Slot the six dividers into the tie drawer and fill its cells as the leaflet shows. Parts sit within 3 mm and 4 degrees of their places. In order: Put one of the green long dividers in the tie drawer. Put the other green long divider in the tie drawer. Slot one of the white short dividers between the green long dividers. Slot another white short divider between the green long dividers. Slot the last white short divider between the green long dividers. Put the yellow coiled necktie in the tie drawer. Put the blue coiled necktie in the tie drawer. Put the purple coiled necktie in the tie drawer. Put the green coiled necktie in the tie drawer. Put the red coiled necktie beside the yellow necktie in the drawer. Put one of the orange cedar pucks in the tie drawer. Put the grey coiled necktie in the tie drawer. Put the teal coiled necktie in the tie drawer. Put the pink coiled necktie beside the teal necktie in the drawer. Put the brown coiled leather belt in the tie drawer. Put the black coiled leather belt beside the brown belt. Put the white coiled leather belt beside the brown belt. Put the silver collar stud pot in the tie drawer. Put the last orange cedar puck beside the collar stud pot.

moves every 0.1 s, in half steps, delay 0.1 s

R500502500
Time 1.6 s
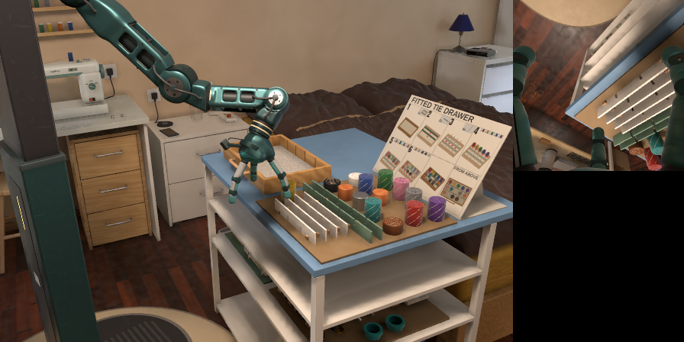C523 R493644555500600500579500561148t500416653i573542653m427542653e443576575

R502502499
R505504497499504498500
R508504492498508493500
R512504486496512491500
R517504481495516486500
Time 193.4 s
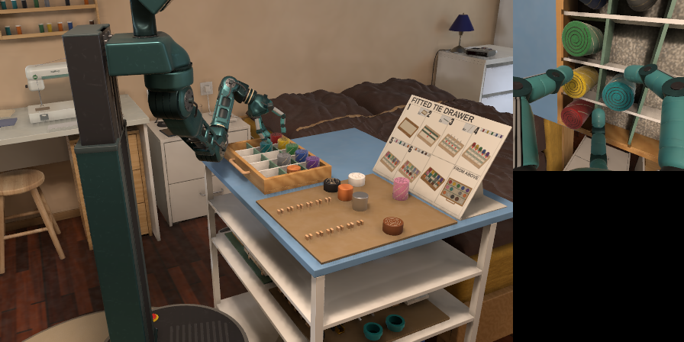C523 R510651693540592498408540503068t500458653i537521653m464521653e455648646

R594496416499506496500
R595500414501508496500
R595502414501508496500
R595502414499506494500
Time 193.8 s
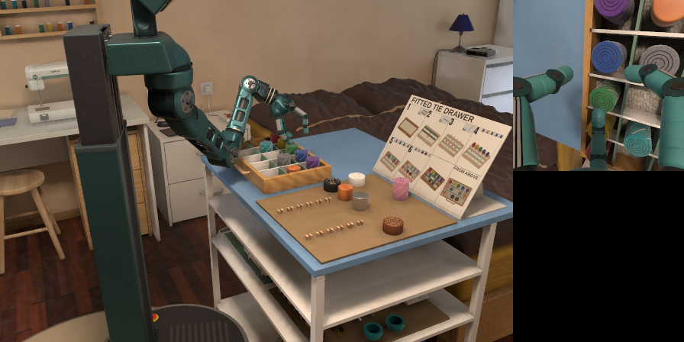C523 R530648675542591496410542507068t500458653i537521653m464521653e466651638

R595502414499506494500
R595502414499508496500
R595502414499508496500
R595502414499506494500
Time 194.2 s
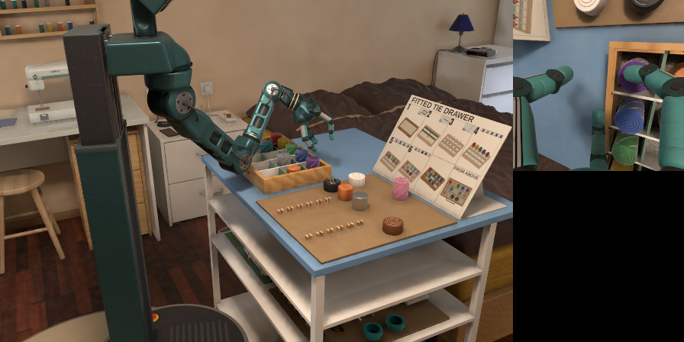C523 R551648657544589493411545512068t500458653i537521653m464521653e477652629

R595502414499506494500
R595502414499508496500
R595502414501508496500i499500500
R594502416501506494500
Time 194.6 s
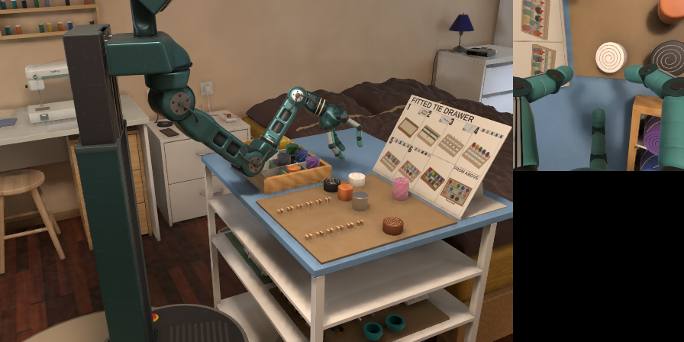C523 R572648638546588490413547516068t500458653i537521653m464521653e487650619

R596502416499506494500
R594504416499506494500
R592506417499506494500
R586512424499506496500
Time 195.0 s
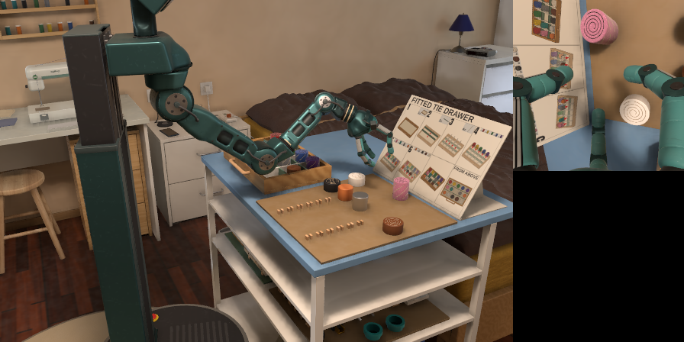C523 R593649620548587488416550520068t500458653i536521653m464521653e497644610

R568520440499506496500
R547528458
R528524478
R512512493
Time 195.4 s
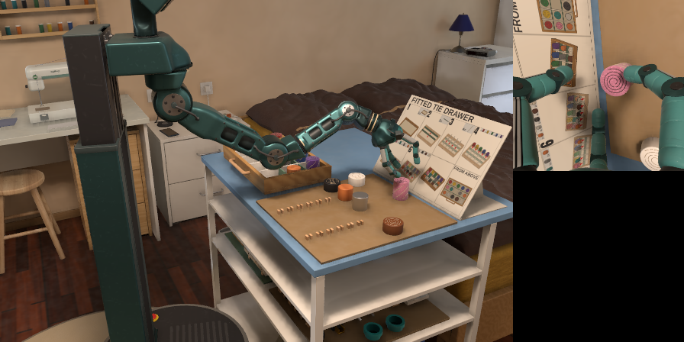C523 R608652606550586486418552523068t500458653i536521653m464521653e505637604

R502504500
hold
hold
hold
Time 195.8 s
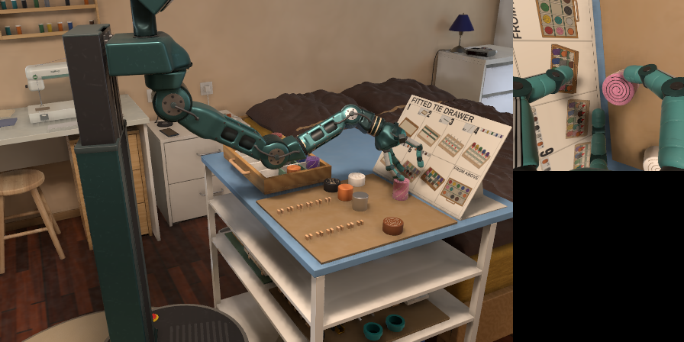C523 R609654605550585486418552523068t500458653i536521653m464521653e505637603

R500514500500502498500
R500526500
R500534500
R500530500
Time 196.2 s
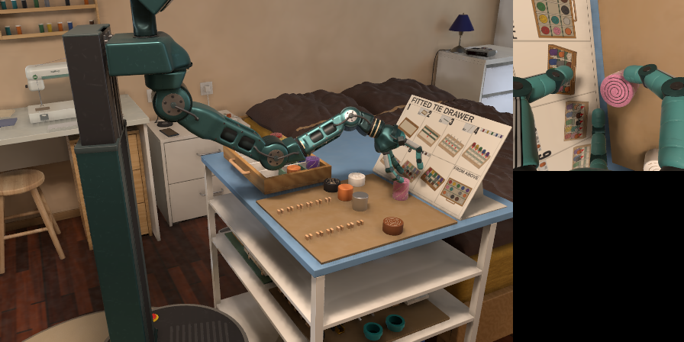C523 R609656605551585485419553524068t500458653i536521653m464521653e504638603

R500524498
R500516500
hold
hold
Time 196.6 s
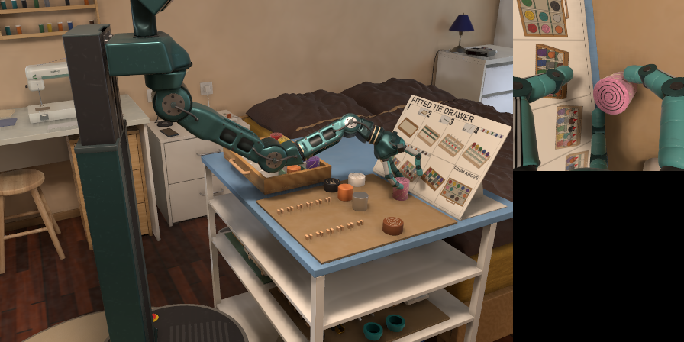C523 R609661605551585485419553524068t500458653i536521653m464521653e503639603

hold
R502504500t500506500i495497500m505497500
R502506500t500511500i490494500m510494500
Rt500503499i496498499m504498499
R500502500t500508498i489494497m511494497
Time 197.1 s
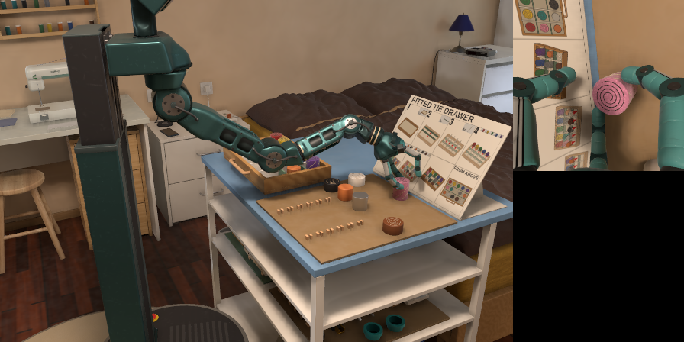C523 R609662605551585485419553524054t500466653i531518653m469518653e503639603

Rt500511496i484491494m516491494
Rt500514496i481489493m519489493
hold
R500496500t500503499
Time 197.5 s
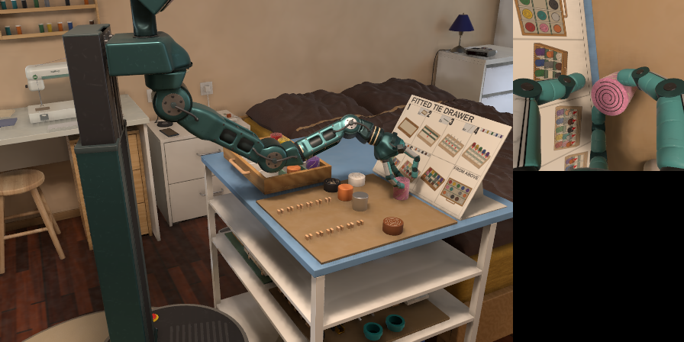C523 R609662605551585485419553524045t500476649i529517652m471517652e503639603

R500472500
R497444503
R486420515500498500500
R470408530498496500500
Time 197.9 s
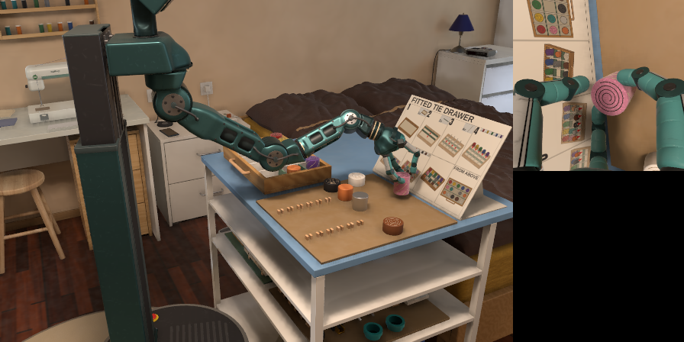C523 R609655605551585485419553524043t500479648i529517652m471517652e504638603

R447420551498494500500
R427444573500492500500
R416472585500490502500
R410492589500490502500
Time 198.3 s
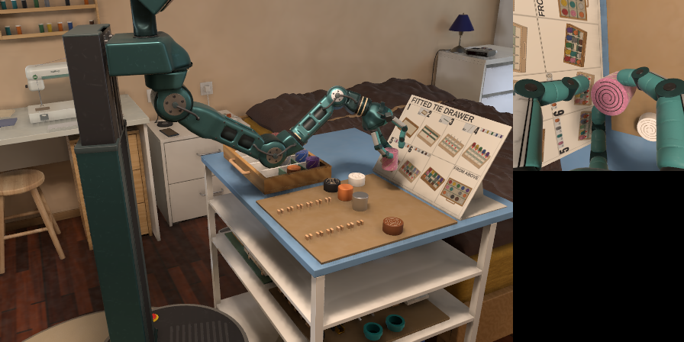C523 R598638615552584487418554520043t500479648i529517652m471517652e502638609

R408502591500490502500
R408504591500490502500
R408504591500490502500
R408504591500490502500
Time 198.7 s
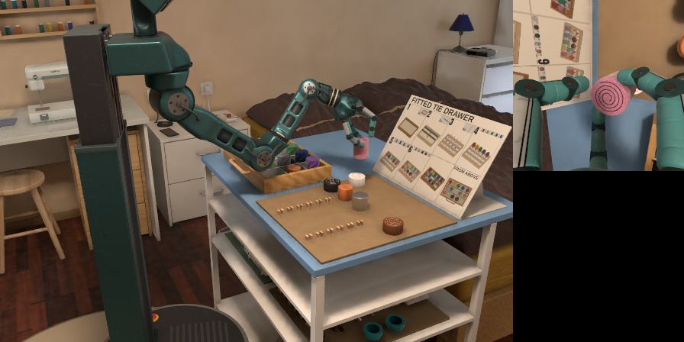C523 R576637637553584492417554513043t500479648i529517652m471517652e490646621

R408504591500490502500
R408504591500490500500
R409504589500490500500
R410504589501490502500
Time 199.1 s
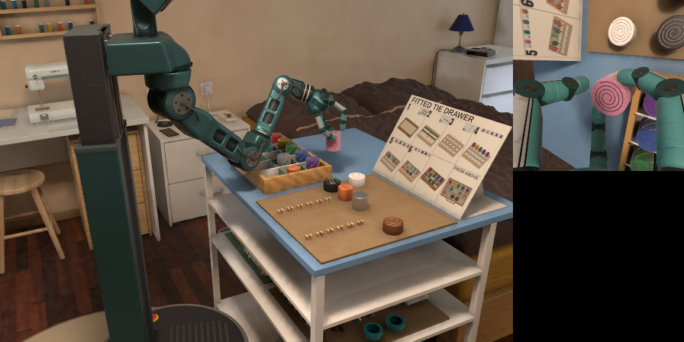C523 R559637654554584495416554507043t500479648i529517652m471517652e481649628

R410502589501490502500
R410502591500490502500
R410502591500490500500
R409502589500490500500
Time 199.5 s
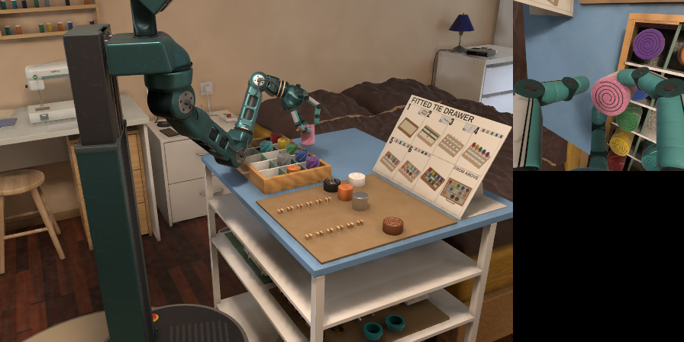C523 R539637674554584500416554501043t500479648i529517652m471517652e470649638

R409502589500490502500
R410504589500490502500
R410508589500490500500
R411512588500490500500
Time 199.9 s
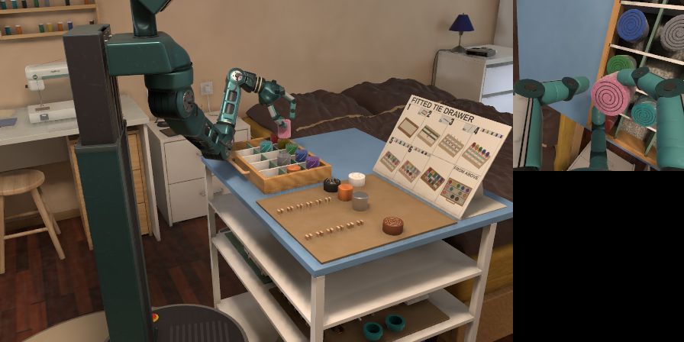C523 R519637693553585503416553494043t500479648i529517652m471517652e458646647

R419522579500490500500
R430534567502490500500
R454544546
R475546525
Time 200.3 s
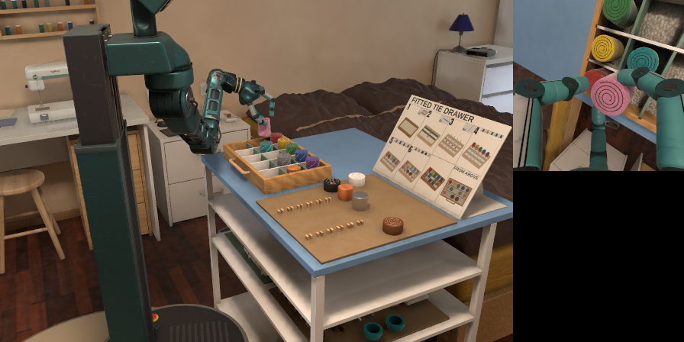C523 R502641710553584507417554488043t500479648i529517652m471517652e447643652

R492530508500498502500
R498512501
hold
hold
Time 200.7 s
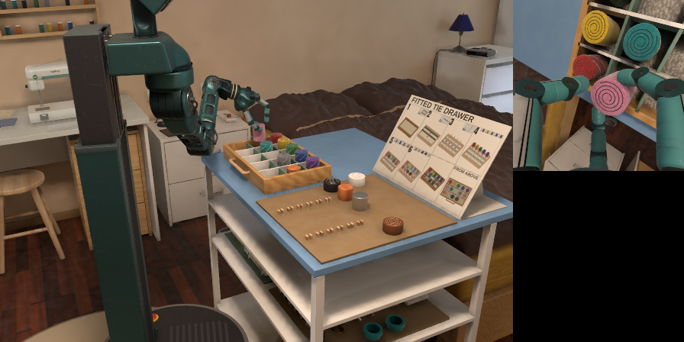C523 R498648714553585508416553487043t500479648i529517652m471517652e445645652

R500514500502500500500
R500528500501500502500
R500542500
R500548500
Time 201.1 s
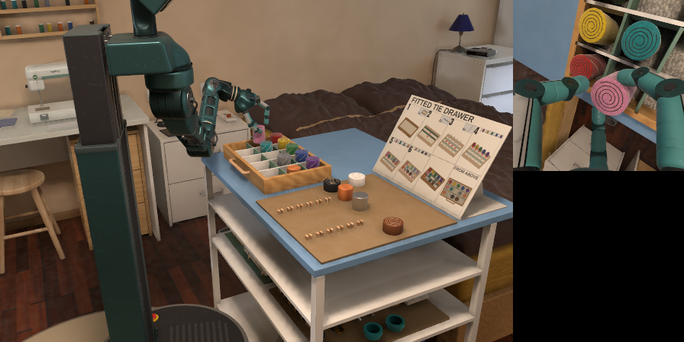C523 R498651714552585508416552487043t500479648i529517652m471517652e445647650

R500544502
R500534502
R500524500
R500514500
